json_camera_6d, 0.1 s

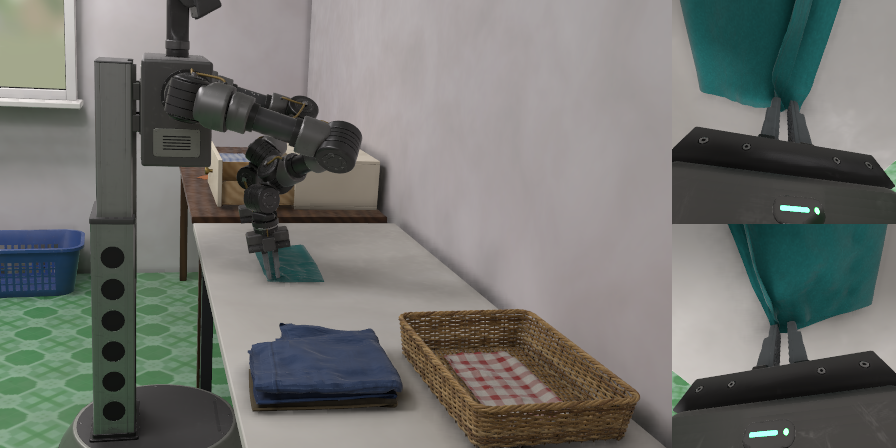R -169 133 2069, 12 95 27, 98 -16 13, 12. L -225 55 2364, 12 95 27, -98 16 -13, 12. Base. Camera 666, 6 -97 -24
{"right": {"position": [-0.169, 0.133, 2.069], "rotation": [-0.168, -0.251, 0.953, 0.978, -0.163, 0.130], "gripper": 0.012}, "left": {"position": [-0.225, 0.055, 2.364], "rotation": [0.173, 0.252, -0.952, -0.977, 0.163, -0.134], "gripper": 0.012}, "base": [0.000, 0.000, 0.000]}

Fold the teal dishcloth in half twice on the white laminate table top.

{"right": {"position": [-0.171, 0.132, 2.069], "rotation": [-0.168, -0.251, 0.953, 0.983, -0.120, 0.142], "gripper": 0.019}, "left": {"position": [-0.228, 0.055, 2.362], "rotation": [0.173, 0.252, -0.952, -0.982, 0.120, -0.146], "gripper": 0.018}, "base": [0.000, 0.000, 0.000]}
